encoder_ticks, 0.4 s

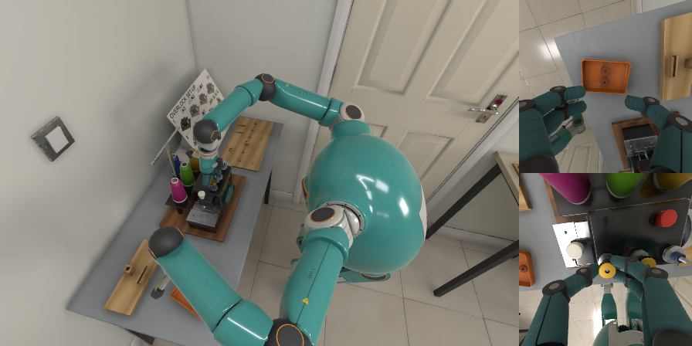R joints 134 27 -85 77 108 -87 167, 494 92 185, 1 0 -100, 0 -100 0, 15, tips 0 -16 145, 12 15 146, -12 17 146. L joints 85 111 -55 112 -74 86 15, 422 433 170, 1 1 -100, 98 -21 0, 50, tips 0 34 131, 12 -33 132, -12 -33 132. Torso joints 369. Base. Camera 179 618 918, 17 -64 -75, -95 -30 4
3571,2360,1086,2923,3272,1063,3948,15,0,-16,145,12,15,146,-12,17,146,3019,3312,1425,3328,1212,3023,2215,50,0,34,131,12,-33,132,-12,-33,132,369,0,0,2048

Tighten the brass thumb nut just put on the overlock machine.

3570,2360,1087,2921,3274,1058,3936,14,0,-17,145,12,16,146,-12,18,146,3020,3312,1425,3328,1212,3023,2216,49,0,34,131,12,-33,131,-12,-32,131,369,0,0,2048
